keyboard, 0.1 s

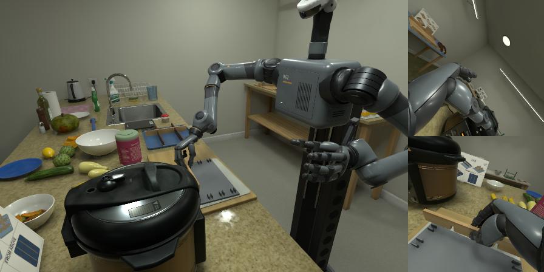R -85 486 836, 9 90 -42, -93 -8 -36, 2, tips 16 36 123, 24 55 125, 6 55 124, -13 41 57. L 228 247 482, -98 -17 7, 6 6 100, 96, tips 17 13 122, 29 -106 123, 6 -107 125, -18 -107 121. Base. Camera 598, -1 39 92, 100 2 0

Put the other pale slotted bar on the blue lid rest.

R> a6 r5 w19 e3 x2
